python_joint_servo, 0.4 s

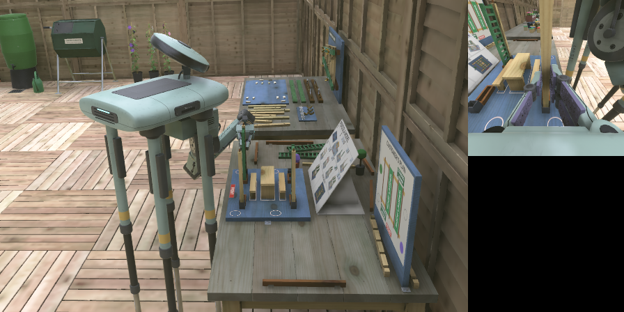R joints -67 46 63 130 30 106 48, 404 -70 157, -75 -62 -23, -64 77 0, 14. Torso joints 615. Base. Camera -1053 -1433 962, 66 64 -39, 69 -72 -4
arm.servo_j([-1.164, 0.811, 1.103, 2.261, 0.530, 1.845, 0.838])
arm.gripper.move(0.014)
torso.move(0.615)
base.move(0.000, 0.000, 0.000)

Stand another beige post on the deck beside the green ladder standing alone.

arm.servo_j([-1.162, 0.814, 1.101, 2.264, 0.533, 1.843, 0.833])
arm.gripper.move(0.033)
